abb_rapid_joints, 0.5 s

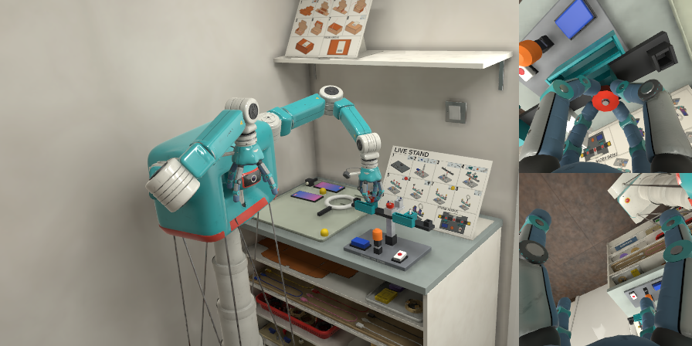R joints 92 66 -44 128 124 -108 1, 285 -209 453, 0 0 -100, 0 100 0, 126, tips 0 -73 123, 72 0 123, 0 72 123, -72 0 123. L joints 70 87 -86 116 -90 67 -143, 380 405 180, 0 0 -100, -100 9 0, 22, tips 0 16 123, 16 0 122, 0 -19 123, -19 0 123. Torso joints 566. Base. Camera 1040 -1264 961, -53 78 -34, 84 53 -11
T_ROB_R: MoveAbsJ [91.5,65.7,-43.8,127.6,124.0,-107.7,0.5], vmax, fine, tool0;
T_ROB_R: g_MoveTo 126.1;
T_ROB_R: Set_thumb [0.0,-72.6,123.2];
T_ROB_R: Set_index [72.4,0.0,123.3];
T_ROB_R: Set_middle [0.0,72.4,123.3];
T_ROB_R: Set_ring [-72.4,0.0,123.3];
T_ROB_L: MoveAbsJ [69.5,87.4,-86.2,115.6,-90.4,66.6,-142.6], vmax, fine, tool0;
T_ROB_L: g_MoveTo 22.1;
T_ROB_L: Set_thumb [0.0,16.2,123.0];
T_ROB_L: Set_index [16.2,0.0,122.1];
T_ROB_L: Set_middle [0.0,-19.4,122.9];
T_ROB_L: Set_ring [-19.3,0.0,122.7];
Set_torso [566.3];
Set_base [0.0,0.0,0.0];

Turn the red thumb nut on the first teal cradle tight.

T_ROB_L: MoveAbsJ [70.7,88.5,-85.4,116.3,-89.1,68.1,-143.3], vmax, fine, tool0;
T_ROB_L: g_MoveTo 34.5;
T_ROB_L: Set_thumb [0.0,23.7,123.2];
T_ROB_L: Set_index [23.7,0.0,123.1];
T_ROB_L: Set_middle [0.0,-24.3,123.0];
T_ROB_L: Set_ring [-23.8,0.0,122.8];
Set_base [-0.1,0.0,0.0];
